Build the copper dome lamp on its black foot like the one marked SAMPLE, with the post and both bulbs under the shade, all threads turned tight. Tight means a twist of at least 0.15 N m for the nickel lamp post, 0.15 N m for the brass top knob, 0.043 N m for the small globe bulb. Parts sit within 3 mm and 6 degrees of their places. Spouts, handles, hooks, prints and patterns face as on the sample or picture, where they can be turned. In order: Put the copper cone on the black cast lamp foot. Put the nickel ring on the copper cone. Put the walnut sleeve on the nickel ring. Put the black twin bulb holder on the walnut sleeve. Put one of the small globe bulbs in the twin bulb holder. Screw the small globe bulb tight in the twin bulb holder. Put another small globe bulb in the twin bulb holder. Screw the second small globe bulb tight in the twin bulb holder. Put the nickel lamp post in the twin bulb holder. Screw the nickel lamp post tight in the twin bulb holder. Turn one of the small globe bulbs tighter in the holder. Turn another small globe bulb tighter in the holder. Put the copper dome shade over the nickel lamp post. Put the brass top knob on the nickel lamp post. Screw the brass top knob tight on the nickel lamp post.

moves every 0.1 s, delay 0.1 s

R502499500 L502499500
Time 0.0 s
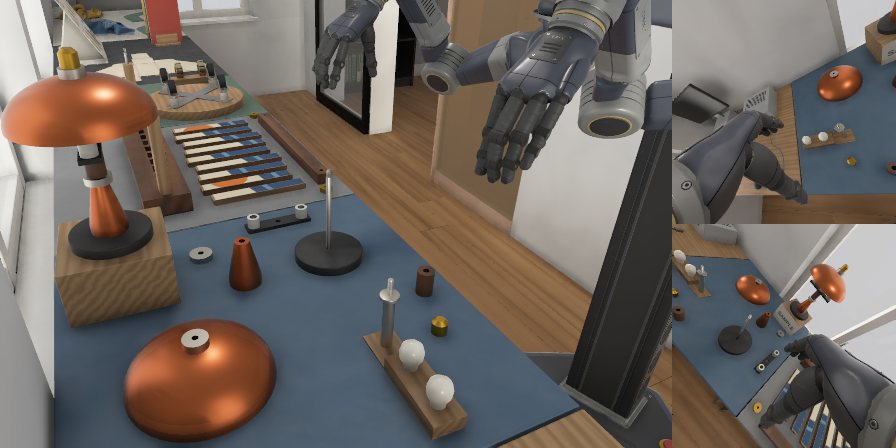C531 R509574510500600500427500431096t515488623i521606624m504606625r487607622l472604602e566582558 L554565395500600500573500569096t515512623i521394624m504394625r487393622l472396602e610568453

hold
L500496498500499502500
L498490495500499504500e497500493
L496484493499498506500e495500488
L494479490499497508500e494501484
L493474489499497511500e492501477
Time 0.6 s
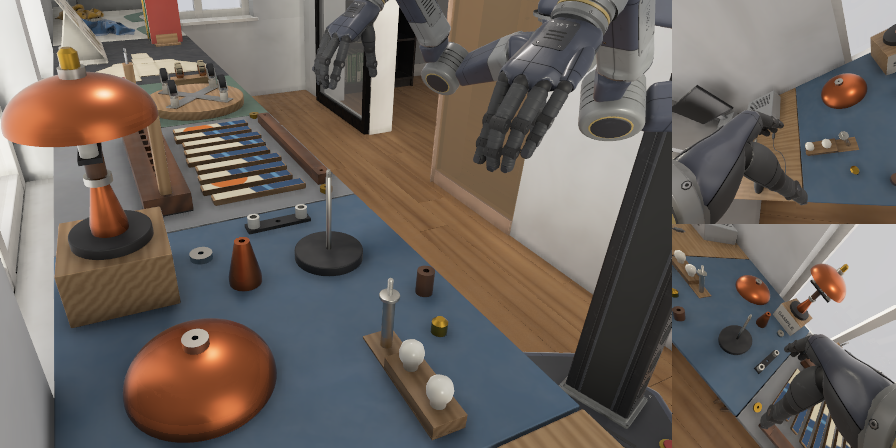C531 R510574510500600500427500431096t515488623i521606624m504606625r487607622l472604602e566582558 L552560393494600499571505570096t515512623i521394624m504394625r487393622l472396602e609567450

L493470487498497512500e492503473
L492467486497497512500e492501469
L492465487497497513500e493501466
R501499500 L493465488497498513500e494500462
L494469488497498511500e496500458
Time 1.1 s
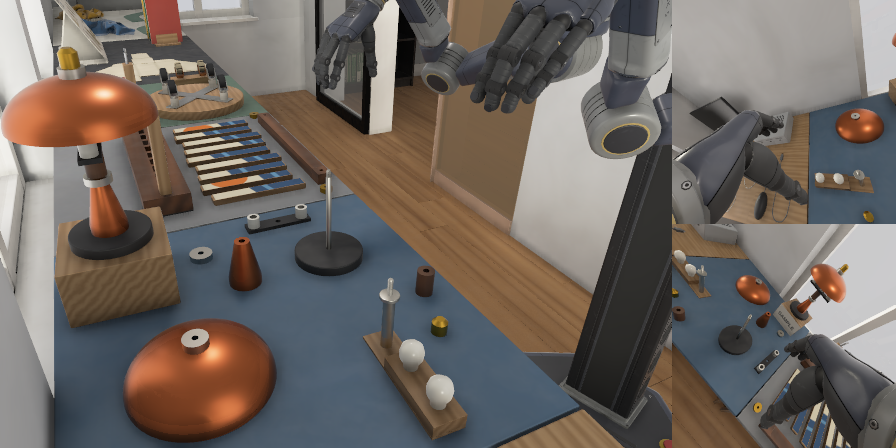C531 R510574510500600500427500431096t515488623i521606624m504606625r487607622l472604602e566582558 L546543386472596493563524574096t515512623i521394624m504394625r487393622l472396602e605568434

L494473489497498510500e499501455
L494479490497499508500e502501453
L494487490497499505500e505499451
L494496488498498502500e509499451
L495506486499498500500e513499450
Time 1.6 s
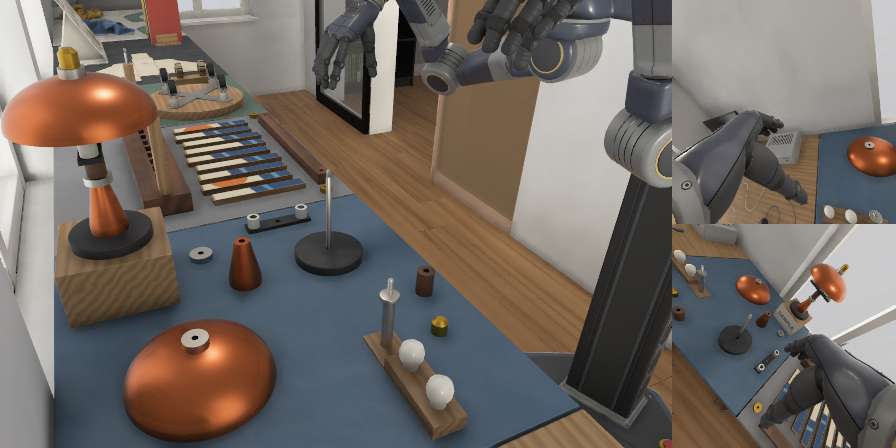C531 R509574510500600500427500431096t515488623i521606624m504606625r487607622l472604602e566582558 L542532380460591487557536574096t515512623i521394624m504394625r487393622l472396602e605567410

L498515483500497497500e516498452
L500524480502496494500e519498455
L503531476503495493500e523497455
L507536473504493492500e525496458
L511540470505492491500e524495464
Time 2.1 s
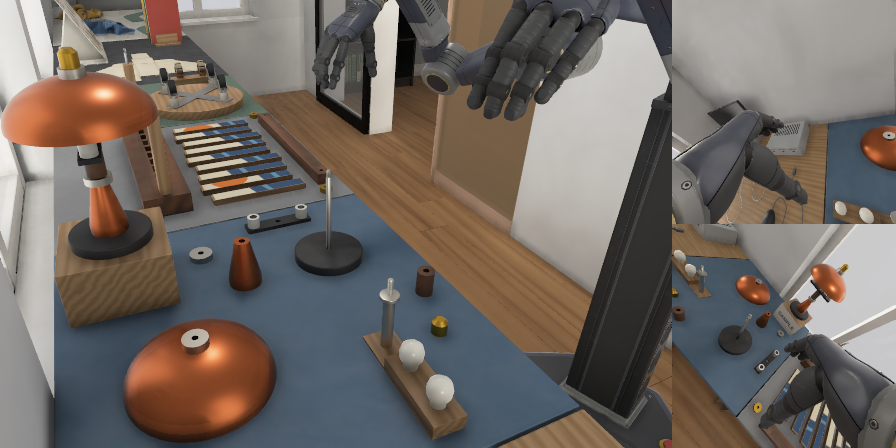C531 R509574510500600500427500431096t515488623i521606624m504606625r487607622l472604602e566582558 L541544368470594485554530579096t515512623i521394624m504394625r487393622l472396602e614566384

L515542469506491490500e524496469
L519541469507490490500e525496472
L522539470507489491500e525496475
L523536472507490492500e523497479
L522531476506491493500e520496483
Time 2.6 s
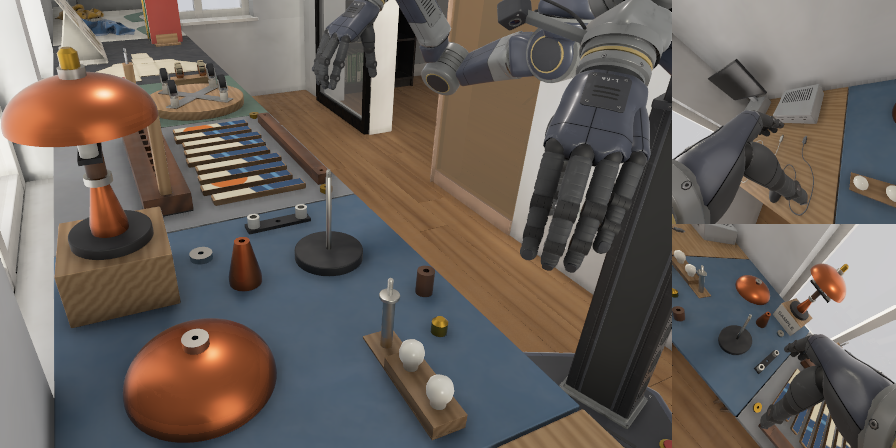C531 R509574510500600500427500431096t515488623i521606624m504606625r487607622l472604602e566582558 L550567352490599492541511590096t515512623i521394624m504394625r487393622l472396602e628565366

L520526480505491494500e517496487
L518520484504493495500e512498491
L514515489503495496500e508498494
L509509494502497498500e504500497
L504502497e501499499
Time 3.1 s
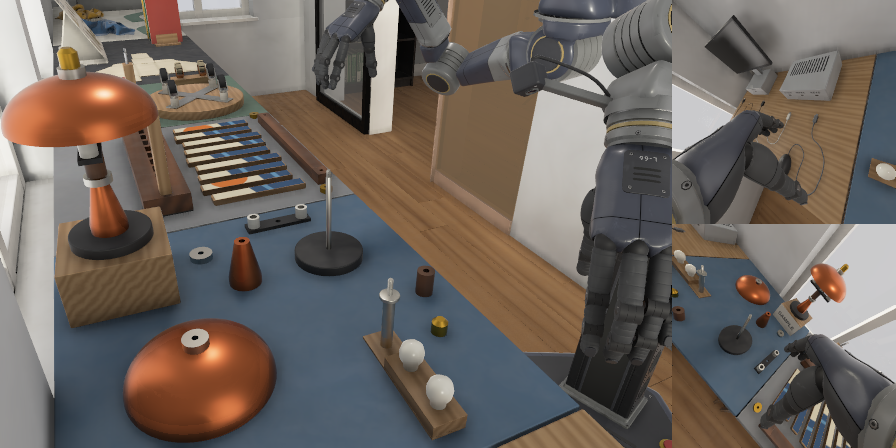C531 R509574510500600500427500431096t515488623i521606624m504606625r487607622l472604602e566582558 L560579343500600500529500596096t515512623i521394624m504394625r487393622l472396602e637563360

hold
L502499500
hold
hold
hold
Li501500500r500516501l500505502
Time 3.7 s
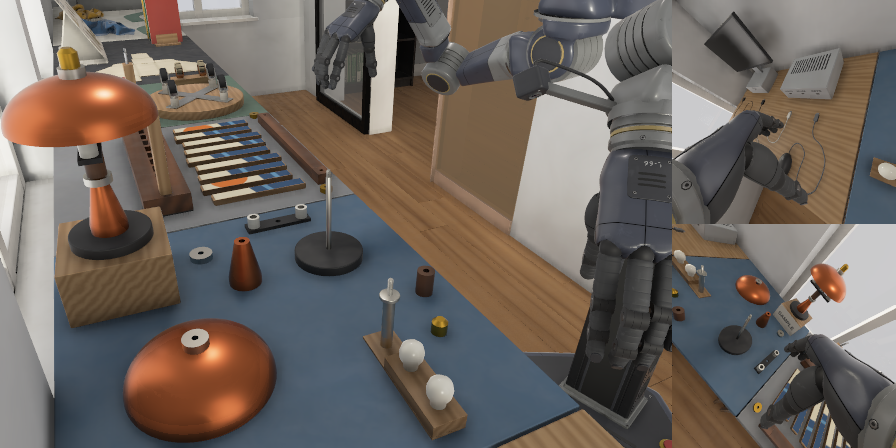C531 R509574510500600500427500431096t515488623i521606624m504606625r487607622l472604602e566582558 L560580343500600500529500596096t515512623i521394624m504394625r487393622l472396602e638563359

Li502500500m501500500r500544493l502529507
Li502500500m502500500r502561465l506557491
Lr503546448l507557463
Lr502517459l504530455
Lr501503483l500506469
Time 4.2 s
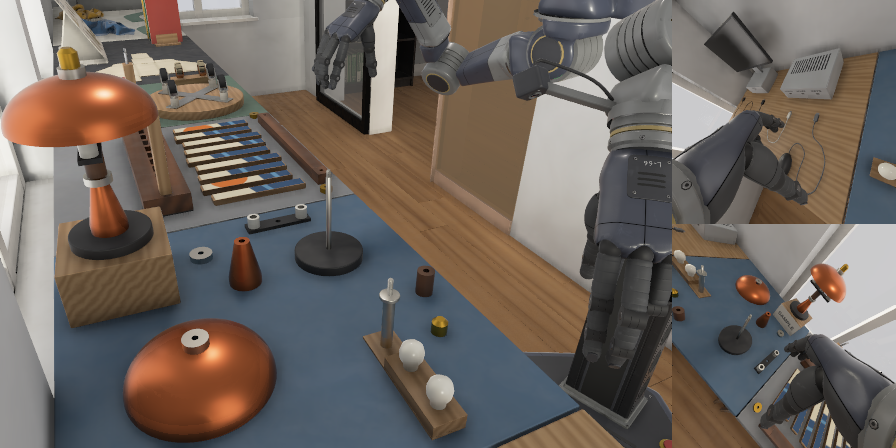C531 R509574510500600500427500431096t515488623i521606624m504606625r487607622l472604602e566582558 L560580343500600500529500596096t515512623i523394624m506394625r490460579l479461581e638563359

Lr500500497l500500491
Lr500500495l501500496
hold
Ri501500500m501500500r500484501l500495502 Lr500500498
Ri502500500r500456492l502471507 Lr500500499
